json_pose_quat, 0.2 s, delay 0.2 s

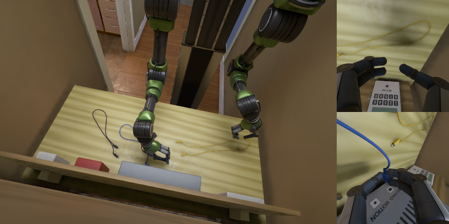R 503 -79 80, 13 79 -60, -28 61 74, 7, tips 0 -28 148, 12 -4 138, -12 -4 137. L 344 279 147, 24 0 -97, 0 100 0, 24, tips 0 21 130, 12 -20 131, -12 -20 131. Base. Camera 744 -123 955, -50 0 -87, -17 98 10
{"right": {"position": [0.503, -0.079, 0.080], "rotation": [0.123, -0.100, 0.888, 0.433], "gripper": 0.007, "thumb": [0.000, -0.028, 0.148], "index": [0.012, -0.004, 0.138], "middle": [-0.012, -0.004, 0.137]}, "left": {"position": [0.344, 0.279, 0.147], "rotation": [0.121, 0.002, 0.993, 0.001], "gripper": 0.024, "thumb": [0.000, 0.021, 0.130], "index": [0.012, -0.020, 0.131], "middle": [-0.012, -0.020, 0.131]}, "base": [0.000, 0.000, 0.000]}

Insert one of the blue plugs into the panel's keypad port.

{"right": {"position": [0.518, -0.048, 0.086], "rotation": [0.098, 0.091, 0.793, 0.594], "gripper": 0.000, "thumb": [0.000, -0.016, 0.145], "index": [0.012, -0.011, 0.133], "middle": [-0.012, -0.010, 0.134]}, "left": {"rotation": [0.122, 0.002, 0.993, 0.001]}}
